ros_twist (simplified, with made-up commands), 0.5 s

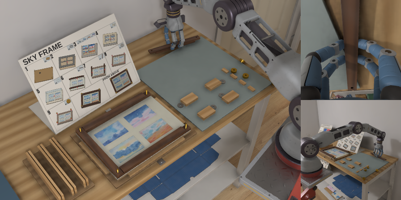R 996 -240 825, -11 2 -99, 89 -44 -10, 19, tips 18 -17 146, 18 19 146, -18 19 146, -18 -17 145. Base. Camera 155 914 1919, 45 -53 -72, -76 -65 0

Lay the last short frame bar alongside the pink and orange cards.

twist: {linear: {x: -0.120, y: 0.162, z: 0.055}, angular: {x: 0.01, y: -0.16, z: 0.94}}
gripper: {position: 0.005}
thumb: {thumb_x: 0.000, thumb_y: 0.000, thumb_z: 0.000}
index: {index_x: 0.000, index_y: 0.000, index_z: 0.000}
middle: {middle_x: 0.000, middle_y: 0.000, middle_z: 0.000}
ring: {ring_x: 0.000, ring_y: 0.000, ring_z: 0.000}
cmd_vel: {linear: {x: 0.000, y: 0.000}, angular: {z: 0.000}}
